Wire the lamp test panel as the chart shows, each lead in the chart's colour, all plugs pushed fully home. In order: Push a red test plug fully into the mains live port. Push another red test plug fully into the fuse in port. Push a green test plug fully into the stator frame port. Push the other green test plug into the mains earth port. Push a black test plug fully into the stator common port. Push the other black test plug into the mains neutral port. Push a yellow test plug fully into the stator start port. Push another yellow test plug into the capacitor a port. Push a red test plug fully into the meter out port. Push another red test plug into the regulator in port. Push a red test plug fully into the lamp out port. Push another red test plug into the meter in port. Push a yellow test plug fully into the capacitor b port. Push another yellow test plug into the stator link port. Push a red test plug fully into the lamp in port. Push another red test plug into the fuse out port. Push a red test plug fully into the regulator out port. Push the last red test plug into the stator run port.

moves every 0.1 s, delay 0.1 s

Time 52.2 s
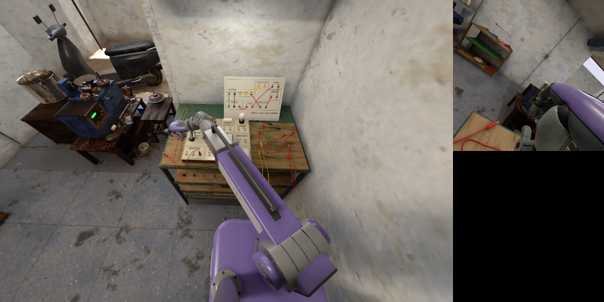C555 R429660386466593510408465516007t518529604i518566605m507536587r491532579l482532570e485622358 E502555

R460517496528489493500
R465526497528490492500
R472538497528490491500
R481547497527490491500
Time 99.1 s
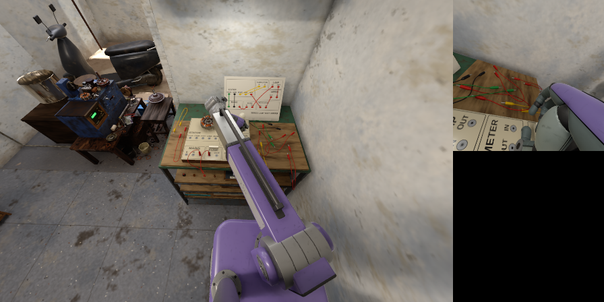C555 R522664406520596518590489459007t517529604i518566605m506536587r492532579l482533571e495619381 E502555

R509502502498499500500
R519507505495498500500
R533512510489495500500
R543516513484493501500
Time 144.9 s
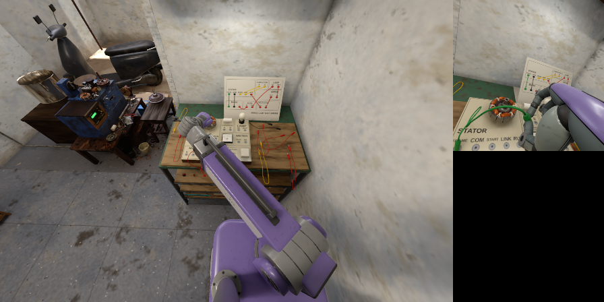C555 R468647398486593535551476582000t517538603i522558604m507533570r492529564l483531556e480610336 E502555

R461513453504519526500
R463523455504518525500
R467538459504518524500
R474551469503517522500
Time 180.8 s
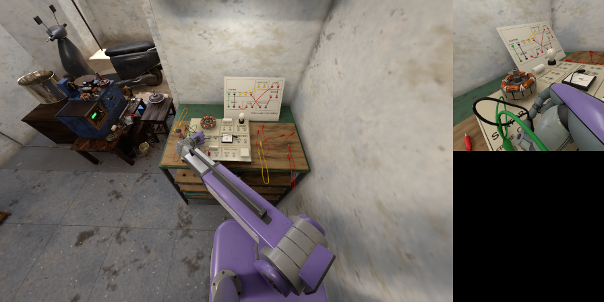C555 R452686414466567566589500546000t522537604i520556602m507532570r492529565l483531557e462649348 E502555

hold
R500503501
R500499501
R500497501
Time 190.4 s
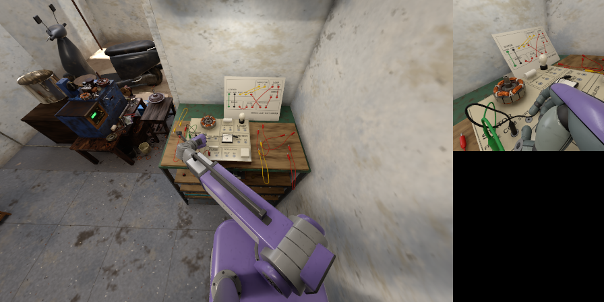C555 R457679403465567566589500546006t517530604i518566605m506536587r492532578l482532569e468643336 E502555

hold
hold
R503491500
R507482501499498499500
R520475503497494497500
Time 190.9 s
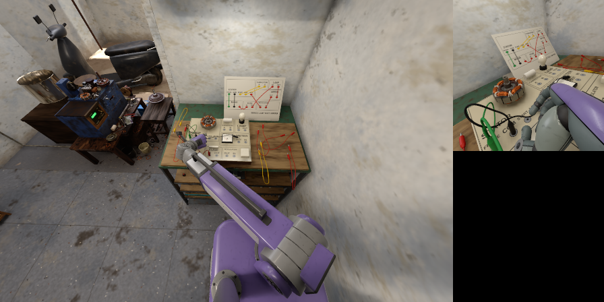C555 R457678402466567566589500546006t517530604i518566605m506536587r492532578l482532570e468642336 E502555

R535473506494489494500
R548474508492484491500
R555478510490480488500
R557485510489477486500
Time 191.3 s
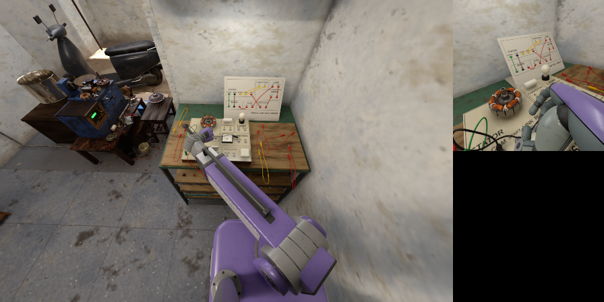C555 R469668404463574555581498558006t517529604i518566605m506536587r492532578l482532570e482631338 E502555

R556491511489475485500
R554498510490474485500
R553504510490474486500
R553512510491474486500
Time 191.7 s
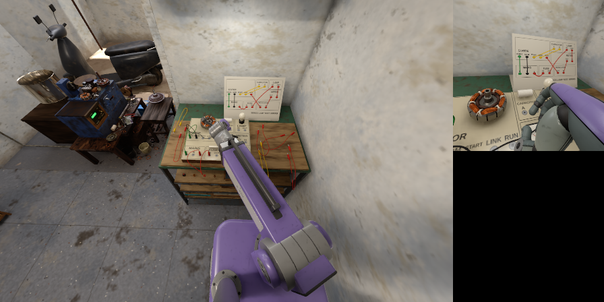C555 R491665407464588530557495582006t517529604i518566605m506536587r492532578l482532570e506623344 E502555

R552519510492474486500
R550526509493476487500
R544530507494480489500
R529529504496487493500
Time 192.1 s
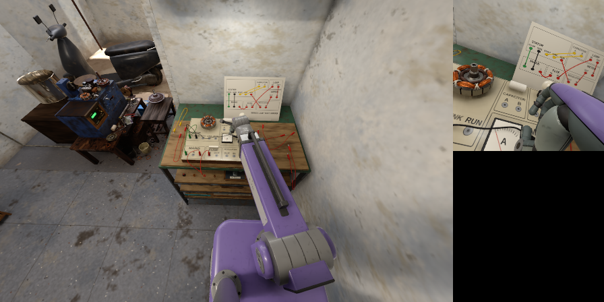C555 R512673411474596508524498597006t517529604i518566605m506536587r492532578l482532570e526624354 E502555

R515523502498493496500
R505512500500497498500
hold
hold
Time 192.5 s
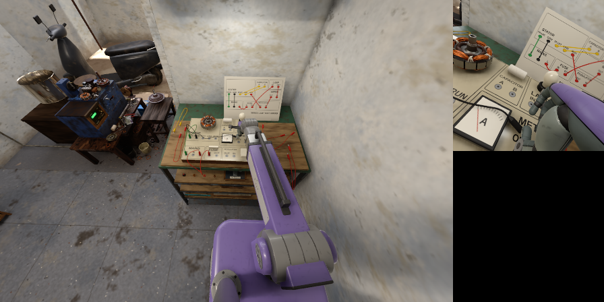C555 R520682412481598501511501599006t517529604i518566605m506536587r492532578l482532570e533631358 E502555

R500499499
hold
R500500499
hold
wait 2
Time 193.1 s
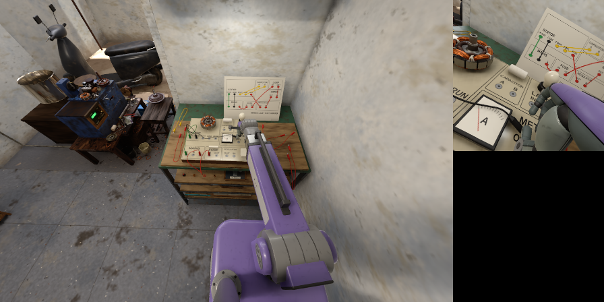C555 R519683412481598502511500599006t517529604i518566605m506536587r492532578l482532570e533631358 E502555

R498505500500499499500
R496511501500498499500
R496516501500498499500
R498517500500498499500
R500514500
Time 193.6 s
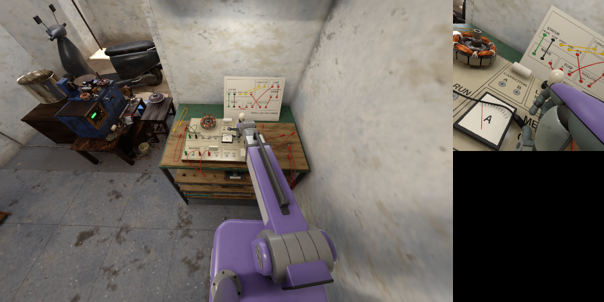C555 R518686412482598501509500600006t517529604i518566605m506536587r492532578l482532570e532634359 E502555

R501511499
R501506500
R500504500
hold
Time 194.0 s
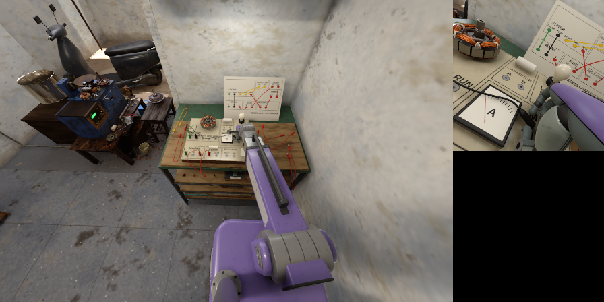C555 R518692412483598501508500600006t517529604i518566605m506536587r492532578l482532570e531638359 E502555

hold
hold
Rt500503500i500497500
Rt500505501i500496500
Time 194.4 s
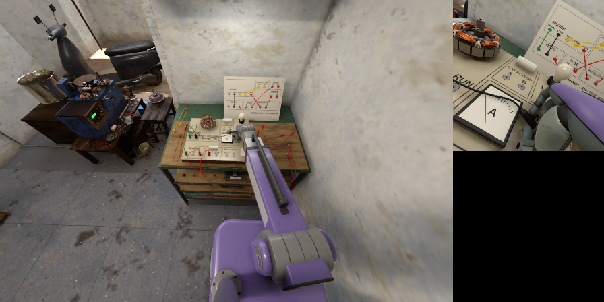C555 R518692412483598501508500600006t517529604i518566605m506536587r492532578l482532570e531639359 E502555

Rt500504500i500495499
Rt500503500i501495499
Ri501495499
Rt500502500i500496499
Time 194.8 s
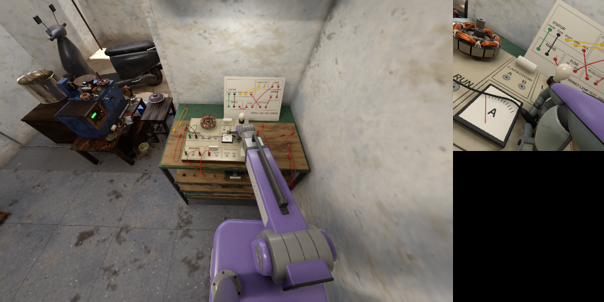C555 R518692412483598501508500600000t517534604i518561604m506536587r492532578l482532570e531639359 E502555

Rt500500499i500498499r500499499
Rt501508495i501492495m500499497r500499496l501500497
Rt502514491i503486490m500498496l502499496
Rt502516491i503485490m500498496r500499496
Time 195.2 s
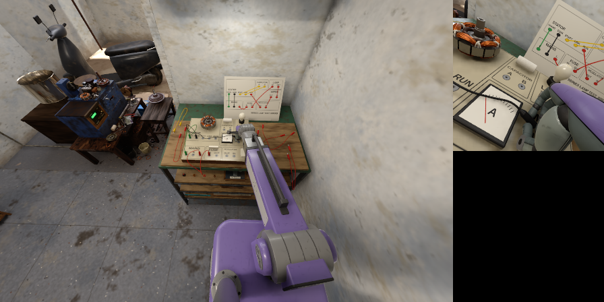C555 R518692412483598501508500600000t517535603i519558603m506536586r492531577l482532570e531639359 E502555

Rt502517491i503484490m500498496r500499496l502499496
Rm500498496r500499496l501499496
Rt503517490m501499496r500499496l501499496
Ri503484488m501499496r500499496l501500496
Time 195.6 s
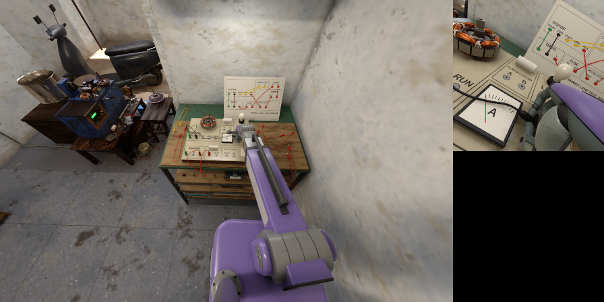C555 R518692412483598501508500600000t516537603i520557603m506533581r492530573l483531564e531639359 E502555

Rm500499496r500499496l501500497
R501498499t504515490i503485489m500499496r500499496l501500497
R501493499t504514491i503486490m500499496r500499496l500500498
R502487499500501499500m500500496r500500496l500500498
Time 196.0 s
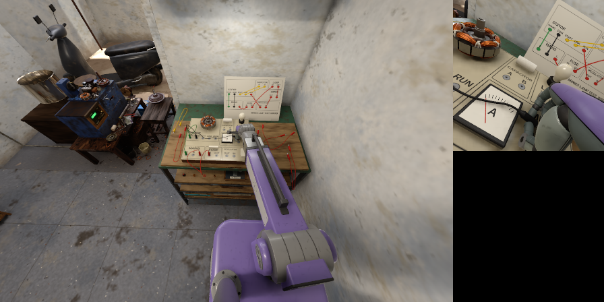C555 R518692412483598501508500600000t516537603i519557604m507532576r492529569l484530560e531638359 E502555

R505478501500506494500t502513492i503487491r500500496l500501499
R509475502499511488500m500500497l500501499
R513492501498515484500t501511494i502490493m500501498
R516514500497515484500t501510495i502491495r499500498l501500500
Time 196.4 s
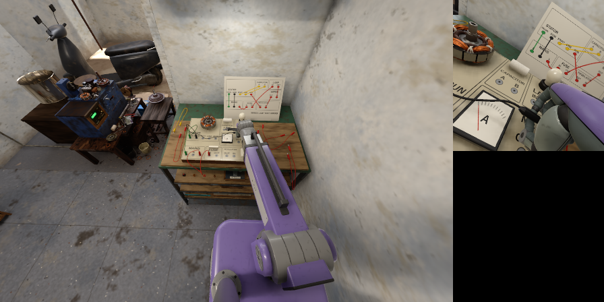C555 R519686413488599502513500599000t518542601i520551600m507532572r492529565l483531557e528632359 E502555

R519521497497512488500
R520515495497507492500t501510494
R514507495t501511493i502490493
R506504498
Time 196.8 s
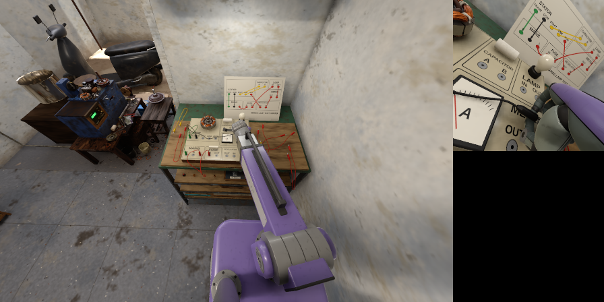C555 R527691412507600498531500595000t518542602i520551601m507533570r492528564l483531556e524636361 E502555

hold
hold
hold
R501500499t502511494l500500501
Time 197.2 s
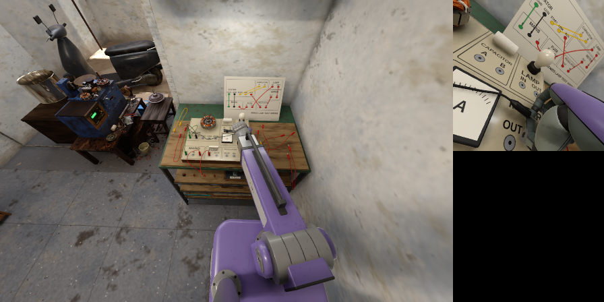C555 R529692411508600497531500595000t517543602i520551601m507533570r492528564l483531556e524637361 E502555

Rt502505497i501496497m500500504r500500502l500500502
Rt500495500i499506501m500501511r500501506l500500509
Rt500490501i498513503m499503511r499503513l500501511
Rt500489502i497513503m499503511l500501507
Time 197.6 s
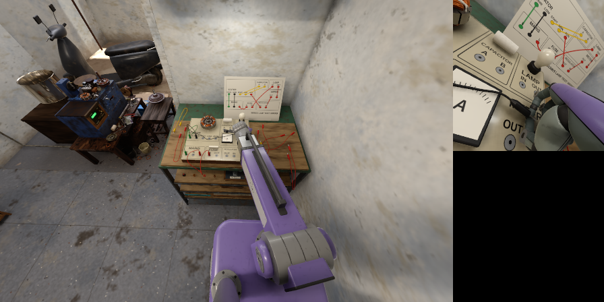C555 R529692411508600497531500595000t518540602i521554602m507533577r492529569l482530561e524637361 E502555

Rt500491503i497509502m499503508
Rt500495501i499504501m500501503r500501502l500501502
Rt500498500i499502501m500501502r500500501l500501505
R501498500m500500501
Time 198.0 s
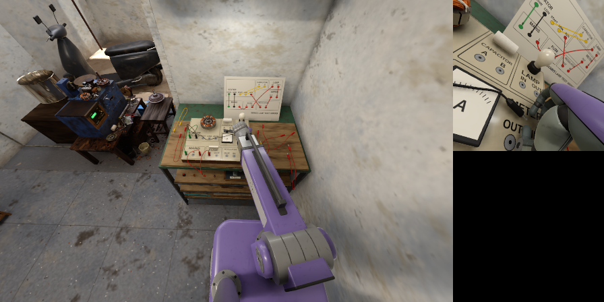C555 R529692411508600497531500595006t517530604i518565604m506536586r491532577l482532567e524637361 E502555

R501493500i499502501l500501502
R501487499l500500501
R500479499i500500499
R500475499i500499500l500500501
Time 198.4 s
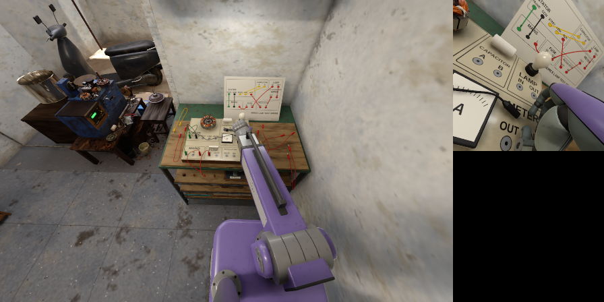C555 R529689411508600497531500595007t518530604i518567605m506536587r491531578l482532570e524635361 E502555

R501481499
R501492499
R501498500
hold
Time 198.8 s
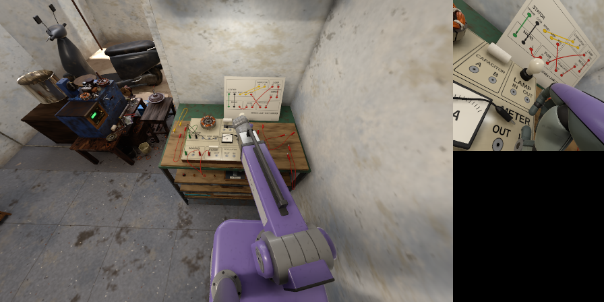C555 R528683411508600497531500595006t517529604i518566605m506536587r491531578l482532570e524630361 E502555

hold
hold
R499499500501500497500
R497499500501499493500
R494499501500498487500
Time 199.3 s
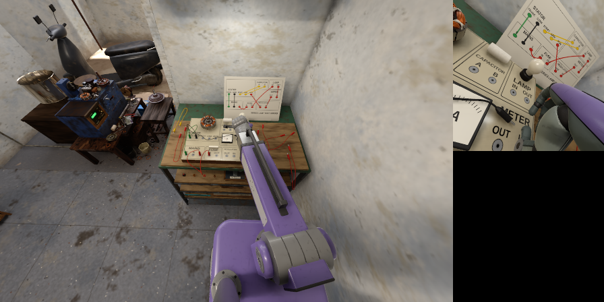C555 R528683412511599498531499595006t517529604i518566605m506536587r491531578l482532570e524630361 E502555

R492498502499497482500
R491498503497497477500
R491499503495497474500
R492499503494498475500
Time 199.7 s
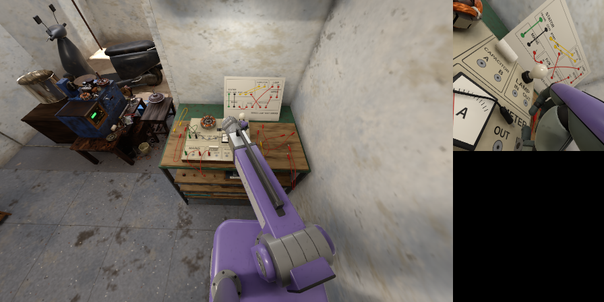C555 R526682413537593496527494596006t517529604i518566605m506536587r491531578l482532570e513632362 E502555

R493499502493499479500
R494498501494500484500
R495498501495500489500
hold
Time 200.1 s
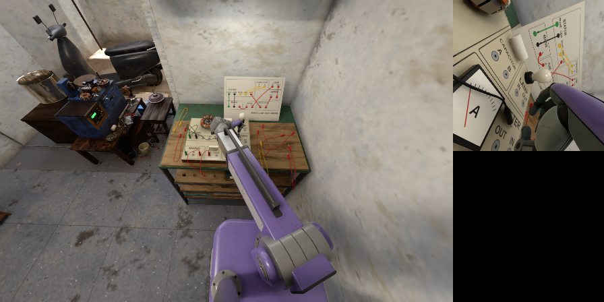C555 R524681413560579489524495597006t517529604i518566605m506536587r491531578l482532570e500636367 E502555

hold
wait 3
R501500500
hold
hold
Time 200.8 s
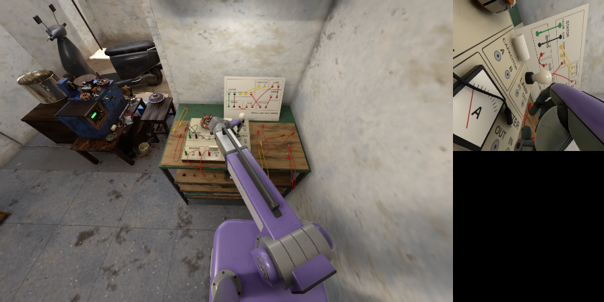C555 R523681413562577488524496597006t517529604i518566605m506536587r491531578l482532570e498637369 E502555

hold
R500505499500500501500
R498511499500499503500
R498516499500498503500
R499517499500499503500
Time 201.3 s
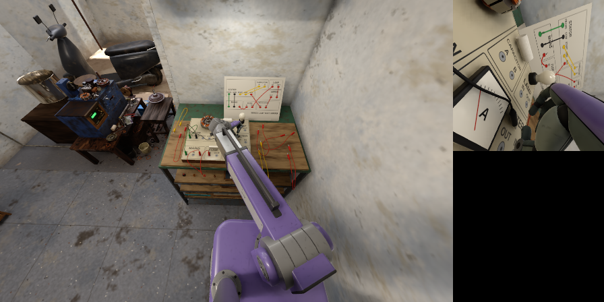C555 R523684414561578488523497597006t517529604i518566605m506536587r491531578l482532570e498639369 E502555

R501514499
R501510500
R501507500
R500504499
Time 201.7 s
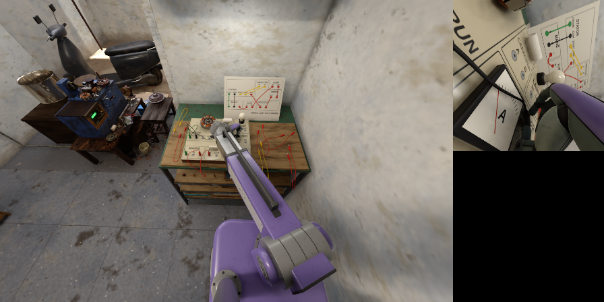C555 R522690414559580488522497597006t517529604i518566605m506536587r491531578l482532570e499643369 E502555

R500501499
hold
Rt500502500i500498499
Rt500505500i501495499
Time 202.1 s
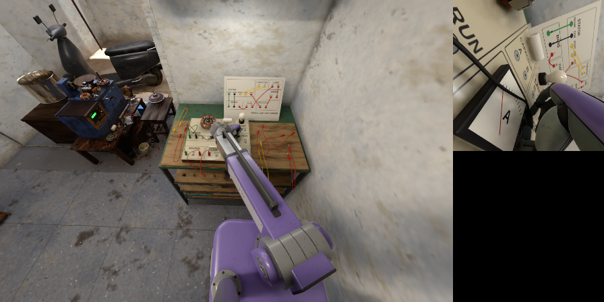C555 R522691414559580488523497597007t517530604i518566606m506536587r491531578l482532570e499644369 E502555

hold
Ri501495499
Ri500495499
Rt500501500
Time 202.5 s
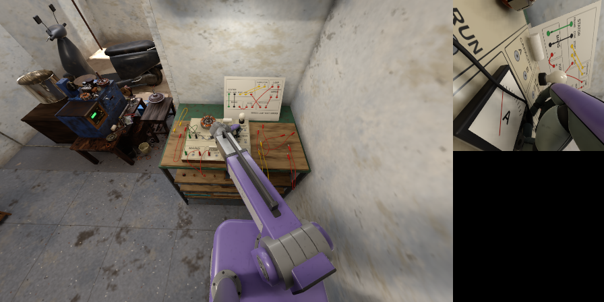C555 R522691414559580488522497597000t517534604i518563605m506536587r491531578l482532570e499644369 E502555

Rt500502500i501495499
Rt500500499i500499500
Rt501505497i501493496m500499498r500499497l501500499
Rt502512492i503487491m500498496r500499496l501499496
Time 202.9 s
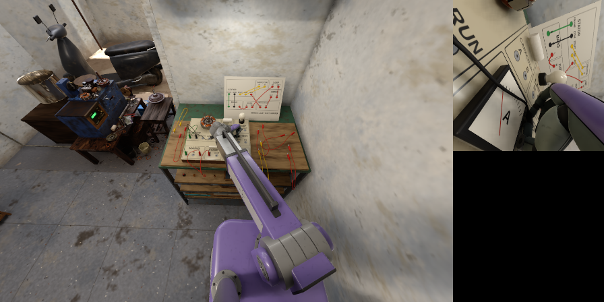C555 R522691414559580488523497597000t517535604i519560605m506536587r491531578l482532570e499644369 E502555

Rt502516490i504483488m500498496l502499496
Rt501512493i502489493m500498496r500499496l502500496
Rt501507496i501495497m501498496r500499496l502500496
Rt501506497i500496498m501499496r500499496l501499496
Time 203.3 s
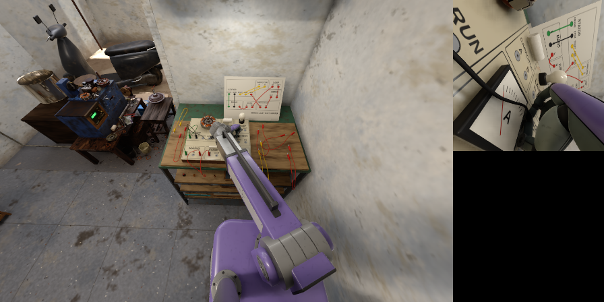C555 R522691414559580488523497597000t517536603i521557603m506534582r491530574l483531565e499644369 E502555

Rt501507495i499493496m500499496r500499496l501499496
Rt501505497i501493497m500499496r500499496l500499496
Rm500499496r500499496
R502498499t500504497i501494497m500499496r500499496l500500498
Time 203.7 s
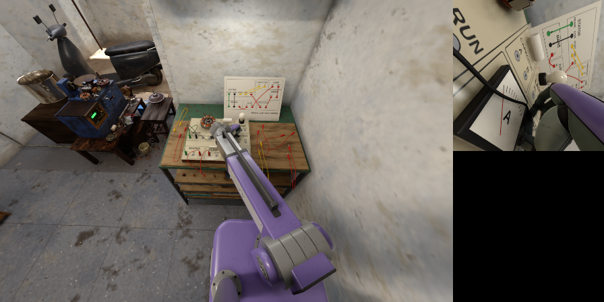C555 R522691414559580488522497597000t518537603i520559604m507532577r491529570l484530560e499644369 E502555

R501495499501499500500i500493496m500499496r500500496
R501489499502499501500t500503497i500494497m500500497r500500496l500501499
R499479499503499504500i501495497m500500497r500500496l500501499
R495471497503497508500m500501498
